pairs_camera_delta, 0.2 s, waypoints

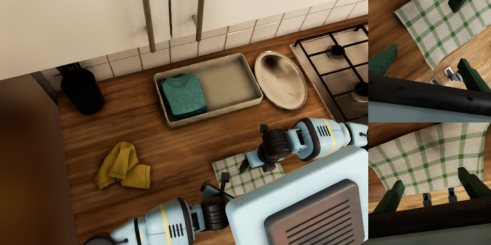R 252 153 998, -5 44 90, 96 -22 16, 97. L 135 234 970, 25 -5 97, 87 45 -20, 109. Base. Camera 1944, 1 -42 -91

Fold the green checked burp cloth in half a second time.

R: position x=-7 y=+5 z=+1 rotation rx=+1.0 ry=+2.8 rz=-0.5 | L: position x=+2 y=+4 z=+0 rotation rx=+0.0 ry=-0.2 rz=-0.4 grip=+1 | base forward=+0 left=+0 turn_left=+0.0
